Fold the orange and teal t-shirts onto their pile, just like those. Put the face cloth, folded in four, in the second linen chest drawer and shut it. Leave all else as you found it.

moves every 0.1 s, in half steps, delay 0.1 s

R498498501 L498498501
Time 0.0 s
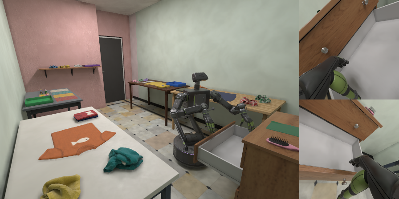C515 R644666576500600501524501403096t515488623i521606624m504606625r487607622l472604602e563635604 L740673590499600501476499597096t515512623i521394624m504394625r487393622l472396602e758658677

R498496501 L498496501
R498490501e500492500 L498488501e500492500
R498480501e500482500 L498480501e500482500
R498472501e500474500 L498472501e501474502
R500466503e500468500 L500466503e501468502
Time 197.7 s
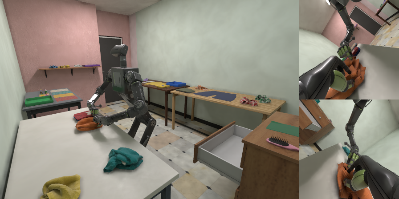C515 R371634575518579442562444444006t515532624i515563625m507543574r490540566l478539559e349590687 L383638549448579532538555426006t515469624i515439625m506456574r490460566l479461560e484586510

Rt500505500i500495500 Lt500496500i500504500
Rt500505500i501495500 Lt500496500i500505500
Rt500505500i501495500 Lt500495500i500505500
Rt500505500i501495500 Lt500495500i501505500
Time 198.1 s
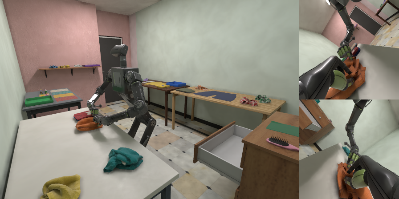C515 R371634575518579441562444444000t515537625i516558626m507543574r490540566l478539559e349590687 L383638549448579532538555426000t515465624i516443626m506456574r490460566l479461560e484586510

Rt500505500i501495500 Lt500495500i501506499
Rt500507500i501494499 Lt500494500i501507499
Rt500507499i501492498 Lt500492499i501507498
Rt500510496i501489496r500500499 Lt500493499i501504499
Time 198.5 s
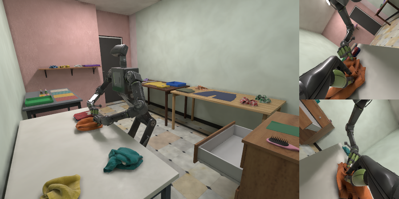C515 R371634575518579441562444444000t515540626i517555627m507543574r490540566l478539559e349590687 L383638549448579532538555426000t515462626i516445626m506456574r490460566l479461560e484586510

Rt502526489i504473488m500500497r500500498l501500498 Lt501482493i503518493m500500499r500500499l500500499
Rt505540480i508461478r500500497 Lt503469485i506532484m500500497r500500497l500500497
Rt505544477i509458474m500500497r500500497l501501497 Lt505459476i509542475l501500497
Rm500500497r500500497 Li509541475m500500497r500500497
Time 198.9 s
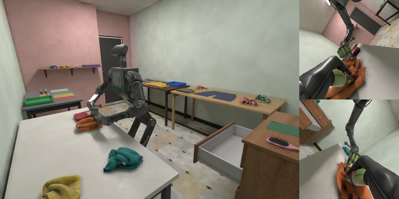C515 R371634575518579442562445444000t515541626i517554626m507543572r490540565l479539558e349590687 L383638549448579532538555426000t515460625i516445626m506456573r490460565l479461559e484586510

Rm500500497r500500497l500500498 Lm500500497r500500497l501499498
Rm500500497r500500497l500500498 Lm500500497r500500497l501500498
Rm500500497r500500497l500500498 Lm500500497r500500497l500500498
Rm500500497r500500497l500501498 Lm500500497r500500497l500500498
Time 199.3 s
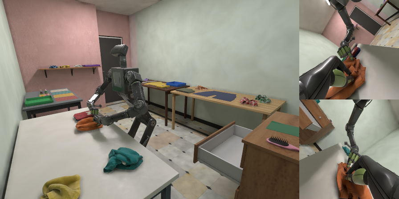C515 R371634575518579442562445444000t513543625i516554626m507543568r490540561l479540555e349590687 L383638549448579532538555426000t515460625i516446626m506456569r490460561l479460555e484586510

Rm500500497r500501497l500501498 Lm500500497l500500498
Rm500500497l500501498 Lm500500497r500499498l500499498
Rl500501498 L501496502m500500497l500499498
R498492501503500500500m500501498r499501499 L500492500499500498500m500499498r499499498
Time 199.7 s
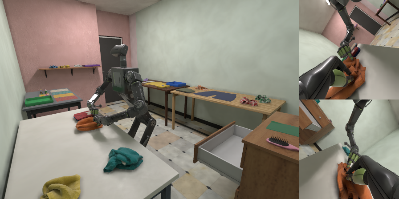C515 R371634575518579441562444444000t511544625i517553626m507544565r490540557l478541552e349590687 L383638549448579532538555426000t515460625i516446626m506456565r491460558l479460553e484586510

R493486500504500499500m500501498e483484497 L496486498499500496500r499499499l500499499
R490482500504500499500r500502499e482482496 L495482496501500494500
R488480501503502498500e483482497 L495478496501500494500r500498499
R487478499506502498500e483484497 L496478498501498494500
